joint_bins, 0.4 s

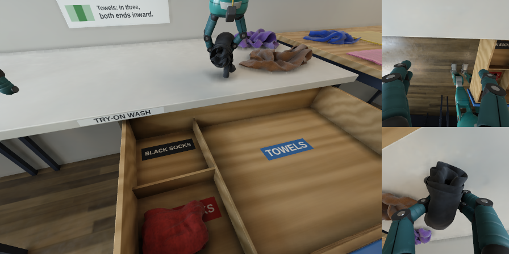R joints 78 41 -60 62 66 -81 -39, 640 -229 906, 24 -7 -97, 28 96 0, 28, tips 0 -28 146, 12 18 147, -12 17 147. L joints 82 71 -74 105 -88 83 -38, 449 263 942, 0 1 -100, 0 -100 -1, 126, tips 0 75 145, 12 -74 147, -12 -74 147. Torso joints 485. Base. Head -14 43. Camera 188 -21 1046, 71 -18 -68, -25 -97 0

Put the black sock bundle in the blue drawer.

122 142 136 167 134 123 141 53 128 128 128 128 128 128 128 128 128 128 128 128 128 128 128 128 255 128 128 128 128 128 128 128 128 128 128 128 128 128 128 128
